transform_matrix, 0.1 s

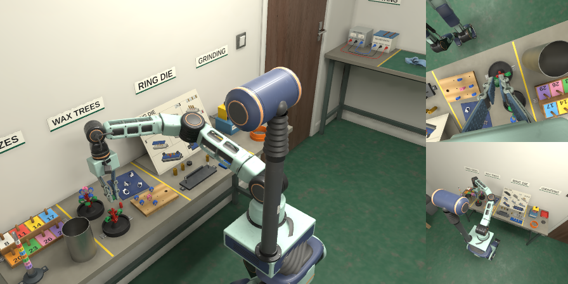R 496 359 175, -9 1 -100, 5 100 0, 12. Base. Camera -562 857 1135, 59 -59 -55, -72 -69 -3
matrix: -0.995 0.048 -0.091 0.496 0.048 0.999 0.006 0.359 0.091 0.002 -0.996 0.175; gripper: 0.012
base: 0.000 0.000 0.000

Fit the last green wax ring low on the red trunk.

matrix: -0.998 -0.015 -0.056 0.497 -0.015 1.000 0.006 0.364 0.056 0.007 -0.998 0.169
